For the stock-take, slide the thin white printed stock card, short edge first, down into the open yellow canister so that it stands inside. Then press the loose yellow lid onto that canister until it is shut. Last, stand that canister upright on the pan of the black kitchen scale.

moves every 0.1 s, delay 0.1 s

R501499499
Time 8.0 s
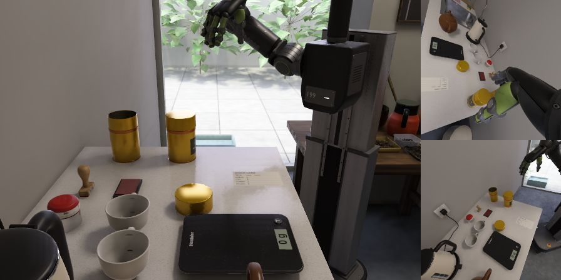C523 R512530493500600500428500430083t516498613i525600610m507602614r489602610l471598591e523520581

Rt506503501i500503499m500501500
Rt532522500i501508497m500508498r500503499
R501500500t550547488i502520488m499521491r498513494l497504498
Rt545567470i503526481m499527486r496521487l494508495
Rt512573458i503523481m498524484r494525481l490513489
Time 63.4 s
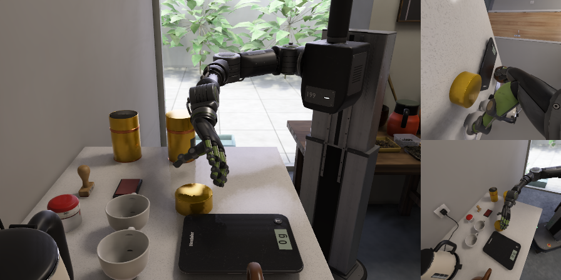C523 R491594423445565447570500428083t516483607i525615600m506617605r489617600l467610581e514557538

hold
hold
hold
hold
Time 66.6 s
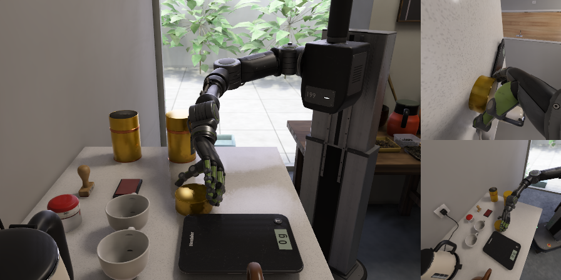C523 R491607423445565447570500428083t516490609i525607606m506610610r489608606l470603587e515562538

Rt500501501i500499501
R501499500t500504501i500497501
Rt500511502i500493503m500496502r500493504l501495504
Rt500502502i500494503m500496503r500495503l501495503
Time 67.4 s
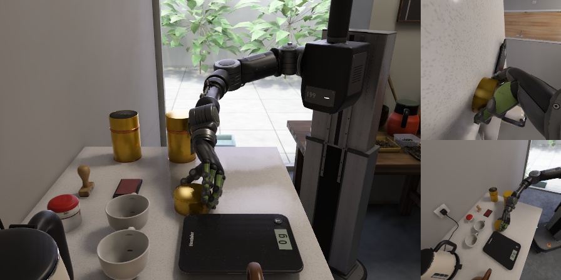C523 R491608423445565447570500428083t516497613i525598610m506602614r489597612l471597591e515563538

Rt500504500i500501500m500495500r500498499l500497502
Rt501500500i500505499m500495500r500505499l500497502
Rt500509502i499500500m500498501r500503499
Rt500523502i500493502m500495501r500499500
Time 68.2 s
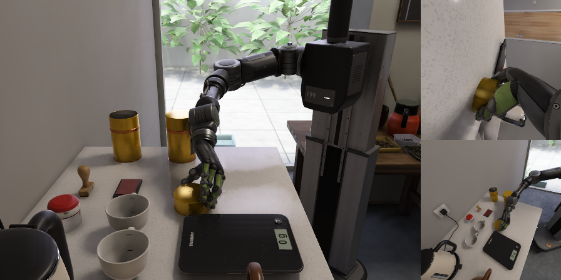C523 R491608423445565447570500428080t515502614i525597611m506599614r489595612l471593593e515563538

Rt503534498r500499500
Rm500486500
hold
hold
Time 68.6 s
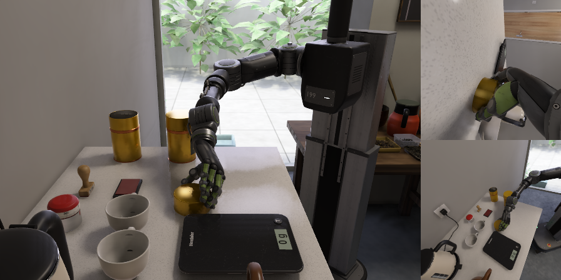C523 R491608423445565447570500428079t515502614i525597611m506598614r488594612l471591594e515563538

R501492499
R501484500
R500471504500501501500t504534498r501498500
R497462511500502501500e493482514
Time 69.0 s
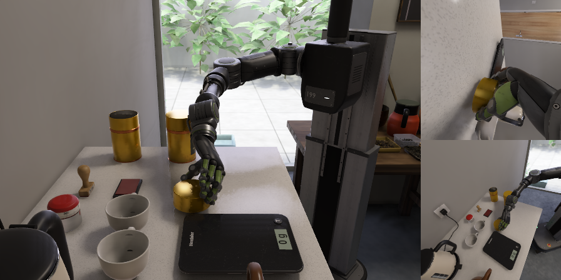C523 R491604423445565447570500428079t515502614i525597611m506598614r488594612l471591594e515561538

R490458522501505500500
R485461532503507500500
R481464538504508500500
R480467540504509500500
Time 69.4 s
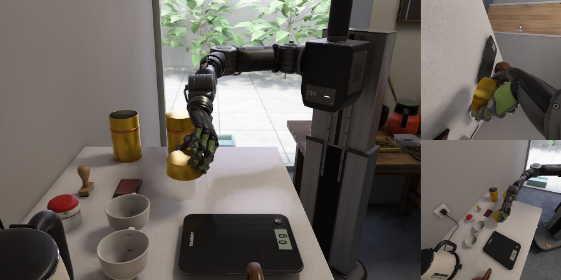C523 R486588434441565453564502423079t516502614i525597611m506598614r489594612l471591594e511552547

R478468540504509501500
R477469540504509501500e499488530
R474471540504510500500e500493526
R471474540504511500500
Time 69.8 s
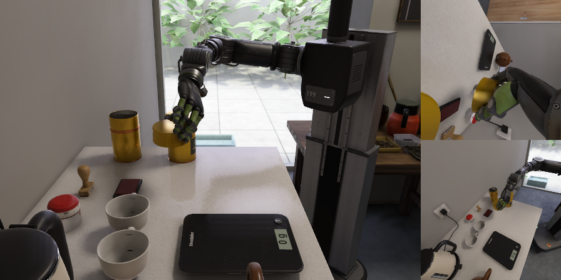C523 R476575451435567464554507416079t516502614i525597611m506598614r489594612l471591594e510545560

R469477539504511501500
R466480539504511501500i498488502r500498500
R463483537504511501500
R461487536504511502500
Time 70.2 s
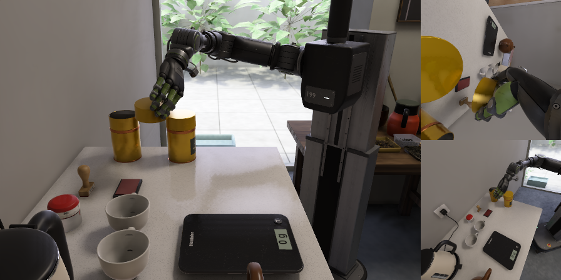C523 R463567467430568478540511409080t516501614i525597611m506598614r488593612l471591594e511542569

R459492534504512502500e501500506
R458495532503512502500e500502503
R463502528503510501500e499503500
R472508521502508501500
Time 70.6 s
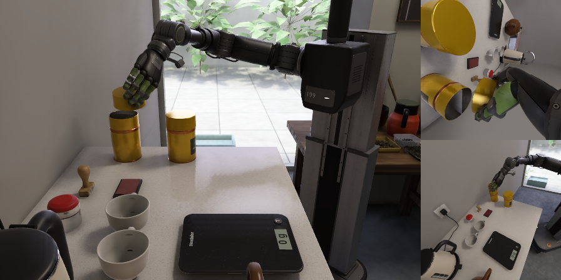C523 R445564482426567493525517405080t516501614i525597611m506598614r488593612l471591594e511541572

R485513511
R495513504r501498500
R501509500
hold
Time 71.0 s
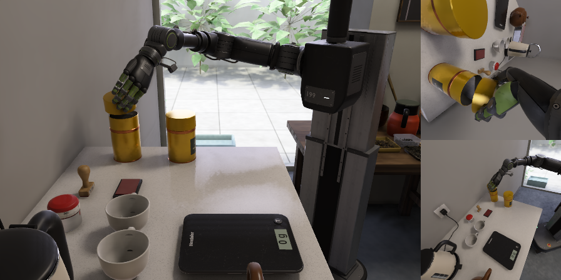C523 R439569486426567497520518404080t516501614i525597611m506598614r488593612l471591594e511543572

hold
hold
Rr501497500
hold
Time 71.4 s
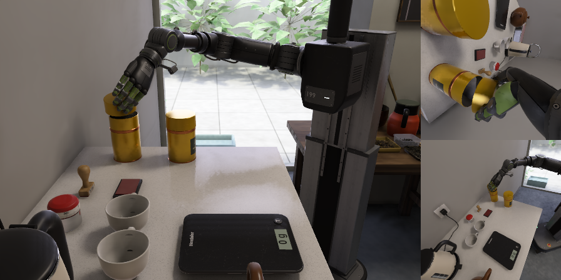C523 R439570486426567497520518404080t516501614i525597611m506598614r489592612l471591594e511543572

hold
Rr500501500
hold
hold
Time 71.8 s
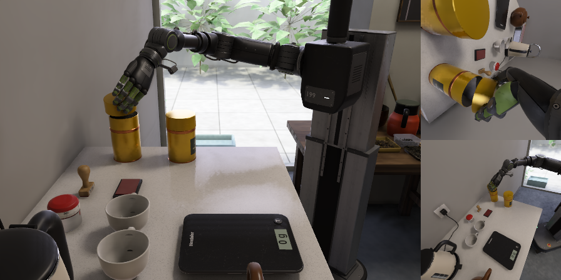C523 R439570486426567497520518404080t516501614i525597611m506598614r489591612l471591594e511543572

Rt502534498r501499500
hold
hold
hold
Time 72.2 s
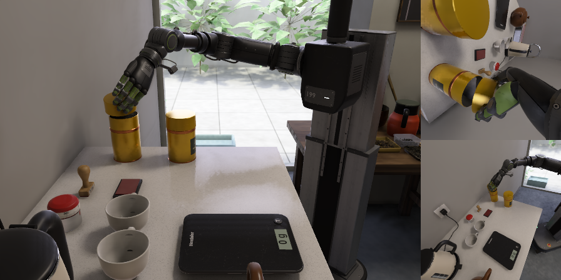C523 R439570486426567497520518404080t516501614i525597611m506598614r489591612l471591594e511543572

hold
hold
hold
hold
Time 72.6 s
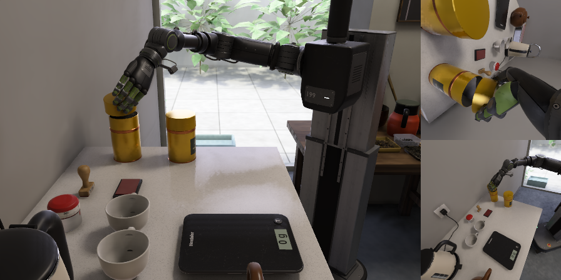C523 R439570486426567497520518404080t516501614i525596611m506598614r489591612l471591594e511543572

hold
hold
hold
hold
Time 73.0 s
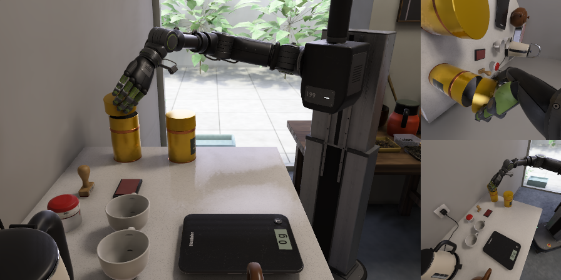C523 R439570486426567497520518404080t516501614i525596611m506598614r489591612l471591594e511543572

hold
hold
Rt503534498i498490502m501486501r500501500
hold
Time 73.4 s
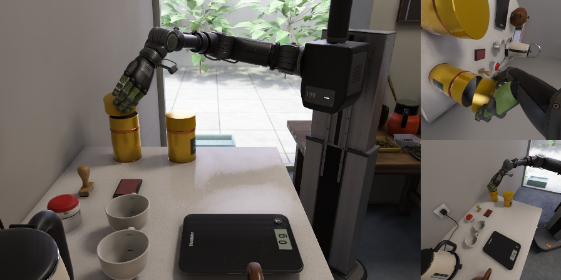C523 R439570486426567497520518404080t516501614i525596611m506598614r489591612l471591594e511543572

hold
Rr500498500
hold
hold
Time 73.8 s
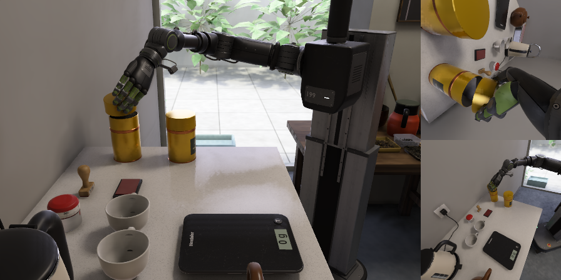C523 R439570486426567497520518404080t516501614i525597611m506598614r488591612l471591594e511543572

Rr501502500
hold
hold
Rr500497500
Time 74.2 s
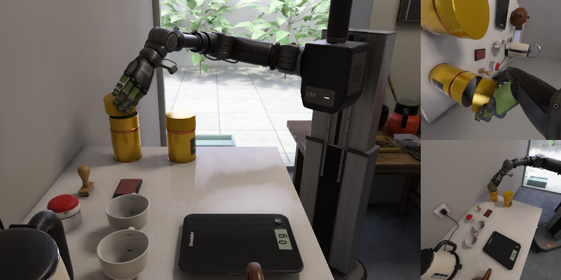C523 R439570486426567497520518404080t516501614i525597611m506598614r489592612l471591594e511543572

hold
hold
Rr500503500
hold
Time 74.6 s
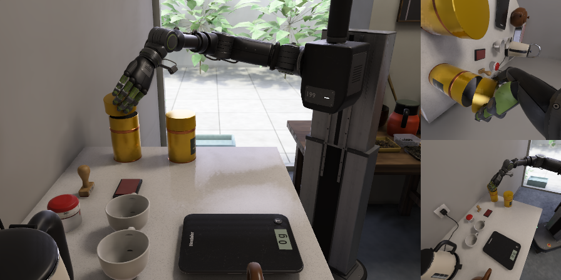C523 R439570486426567497520518404080t516501614i524597611m506598614r489590612l471591594e511543572

hold
Rr501496501
hold
hold
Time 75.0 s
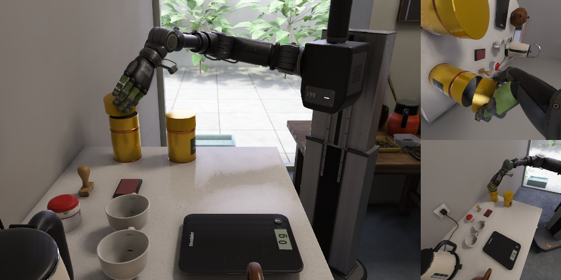C523 R439570486426567497520518404080t516501614i524597611m506598614r489591612l471591594e511543572

Rr501500500
hold
hold
R503499501
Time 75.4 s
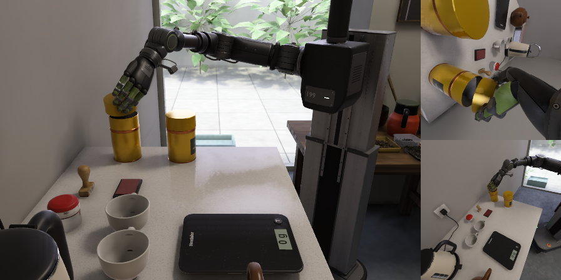C523 R439570486426567497520518404080t516501614i525597611m506598614r489591612l471591594e511543572

R505501501
R505502501
hold
R502500500
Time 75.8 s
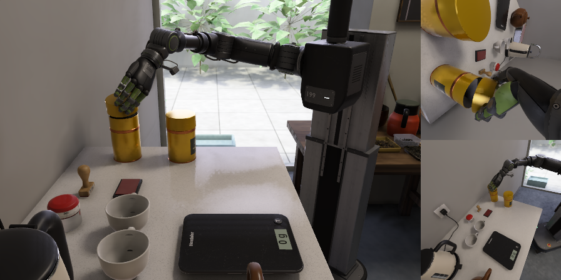C523 R440570487426567497520518404080t516501614i525597611m506598614r489591612l471591594e511543573

R501500499
R501502499
R502504500
R502505501
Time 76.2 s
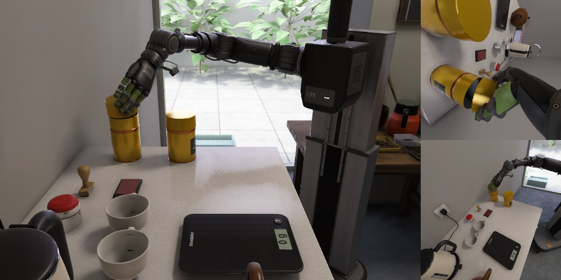C523 R440571486426567497520518404080t516501614i525597611m506598614r489591612l471591594e511543573

R502505501
R502503502
R502502503499500501500
R501501504497500501500
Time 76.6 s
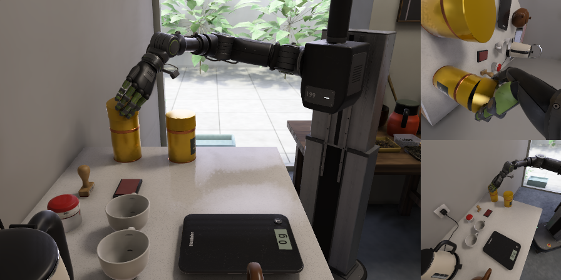C523 R440573487426567497520518404080t516501614i525597611m506598614r489591612l471591594e511544574

R501501504495500500500
R502501503494500500500
R502500503494500500500
R502500503494500500500
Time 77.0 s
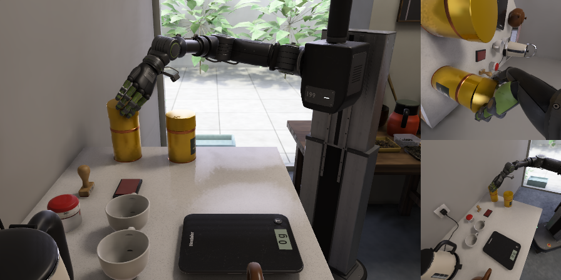C523 R440574488425566493519511403080t516501614i525597611m506598614r489591612l471591594e511545578

R502500503494500501500
R502501502494500501500
R501502502494500500500
R501502501495500500500
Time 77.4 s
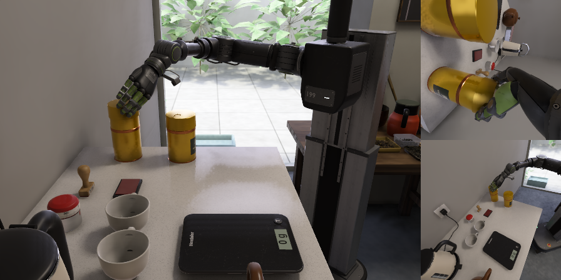C523 R441575489425564487519503402080t516501614i525597611m506598614r489591612l471591594e512547582

R501502500
hold
hold
hold
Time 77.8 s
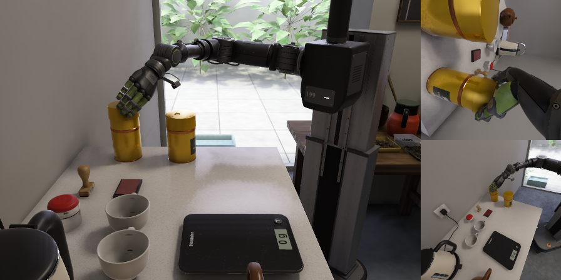C523 R440576489425564485519500402080t516501614i525597611m506598614r489591612l471591594e513548583

hold
hold
R502500500
R502502500
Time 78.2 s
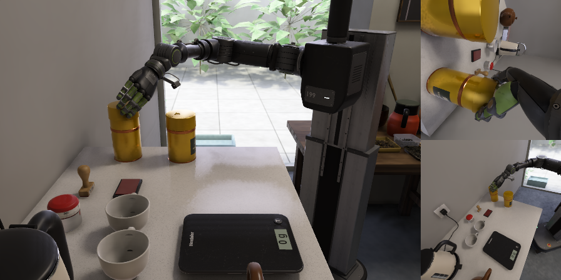C523 R440576489425564485519500402080t516501614i525597611m506598614r489591612l471591594e513548583

R502504500
R501505500t502533498i499491502m500485501r500499500
R501505500
R501505500
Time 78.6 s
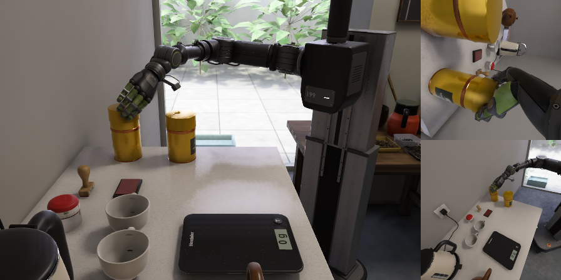C523 R440578489425564485519500402080t516501614i525597611m506598614r489591612l471591594e513548583

R502504500
R502504500
R502504500
R501505499
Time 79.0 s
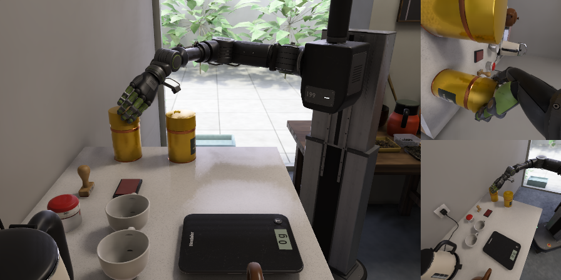C523 R441580489425564485519500402080t516501614i525597611m506598615r489590612l471591594e513549583

R501505499
R502505500
R502504500
R501505500
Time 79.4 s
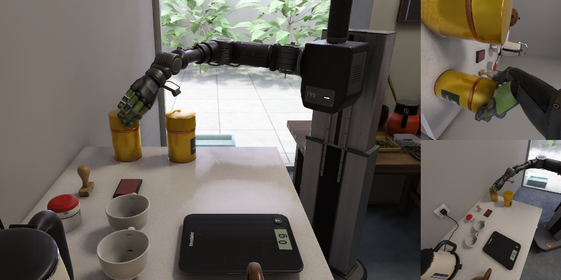C523 R441582489424564485519500402080t516501614i525597611m506598615r489590612l471591594e513549583

R501506500
R501508500
R501510500
R501512500
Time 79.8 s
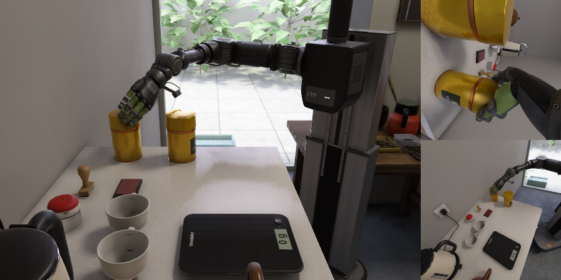C523 R441583489424563484519499402080t514501613i524597611m505598615r488591612l471591594e513550583

R500514500
R500516500t507533498
R500517500
R500519500t505535498i501487502m501488500
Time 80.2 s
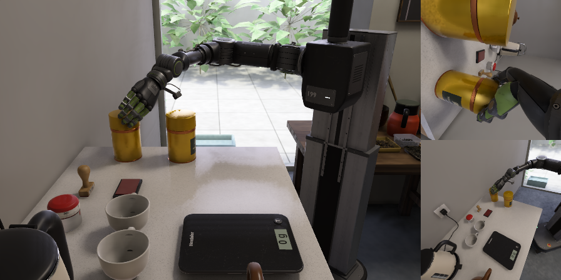C523 R441583489424562484519498402080t512502613i523597611m505598614r487591612l471591594e513550583

R498501498500500500500
R499501499502500499500
hold
hold
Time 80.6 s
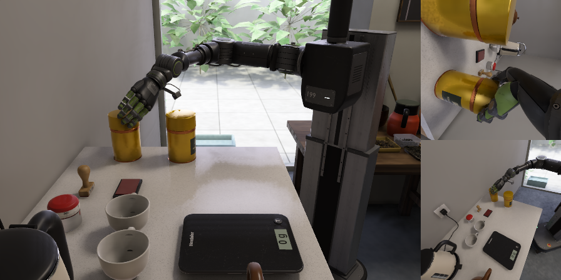C523 R440583489424563484519498402079t512501613i525596611m505598614r488591612l471591594e513550584

hold
hold
R501498500502500499500
R501494500t503535498
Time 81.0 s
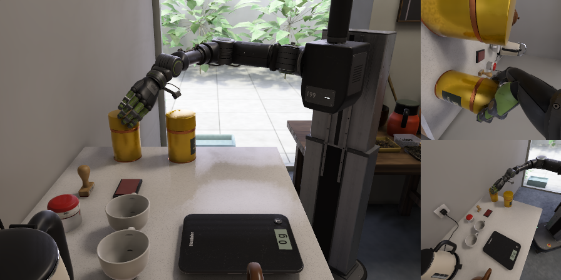C523 R441583489424563484519498402079t512501613i525596611m505598614r488591612l471591594e513550584

R501488500
R502483500
R502481500
R502483499
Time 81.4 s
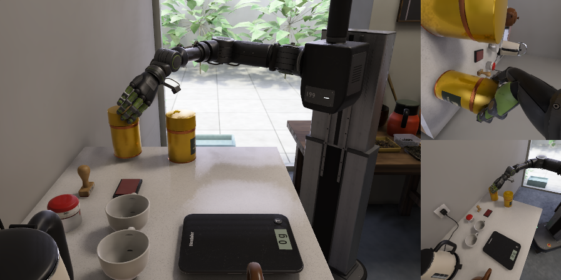C523 R440579489425564485519500402079t512501613i526596611m506598614r488591612l471591594e513548583

R502488499
hold
hold
hold
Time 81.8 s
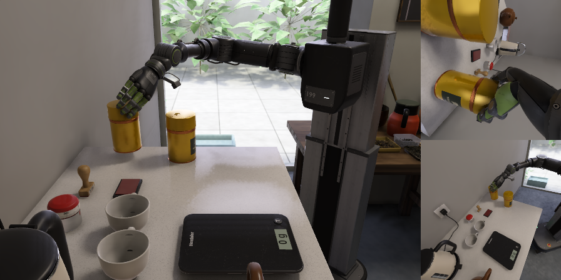C523 R441576489425564485519500402079t512501613i526596611m506598614r488591612l471591594e513547583

hold
hold
hold
hold
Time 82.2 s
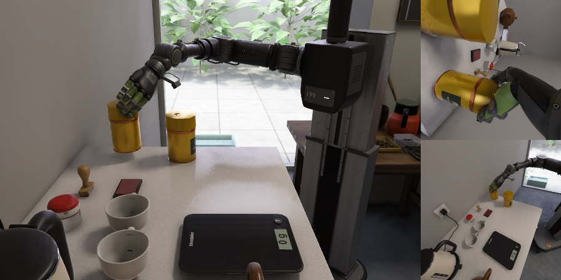C523 R441576489425564485519500402079t512501613i526596611m506598614r488591612l471591594e513547583

hold
hold
hold
hold
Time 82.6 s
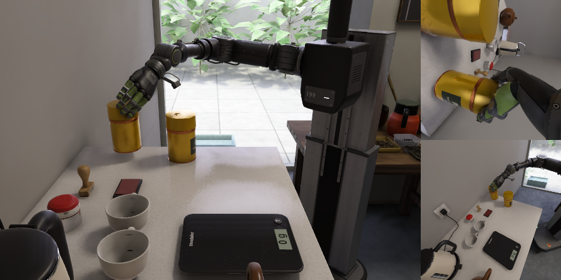C523 R441576489425564485519500402079t512501613i526596611m506598614r488591612l471591594e513547583

hold
hold
hold
hold
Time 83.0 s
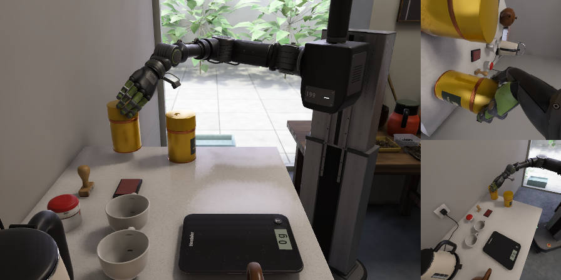C523 R440576489425564485519500402079t512501613i526595611m506598614r488591612l471591594e513547583

hold
hold
hold
hold
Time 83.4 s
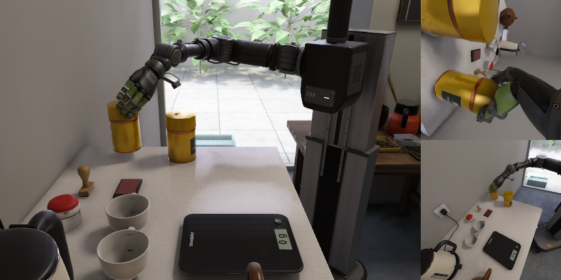C523 R441576489425564485519500402079t512501613i526595611m506598614r488591612l471591594e513547583

Rt502535498i497489502m501488501
hold
hold
hold
